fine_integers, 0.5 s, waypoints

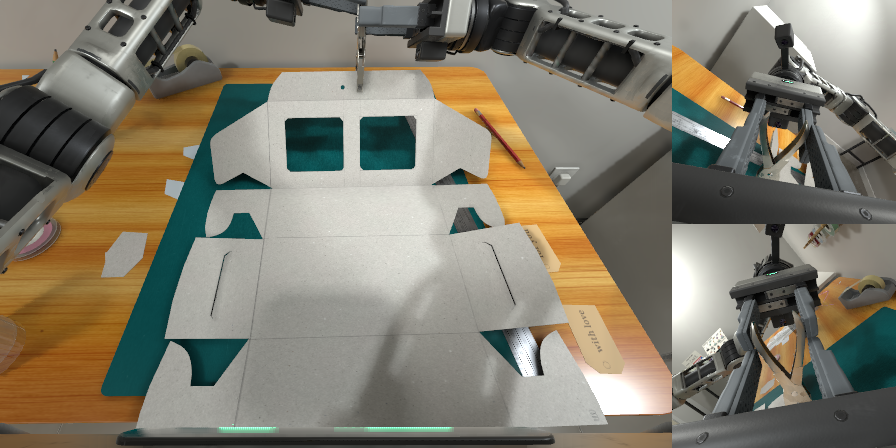R 565 -41 934, 0 100 2, 87 1 -50, 47. L 577 -28 955, -8 -98 -18, -87 -2 49, 46. Base. Head 0 54. Camera 113 0 1092, 58 0 -81, 0 -100 0
56487,-4095,93382,-13914,-8117,-8227,4657,57669,-2759,95547,15271,-9612,6992,4646,0,0,0,-16,9505

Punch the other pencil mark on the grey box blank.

56446,-4059,93369,-13903,-8137,-8228,2740,57597,-2673,95567,15220,-9576,7024,3076,-67,0,0,-13,9504
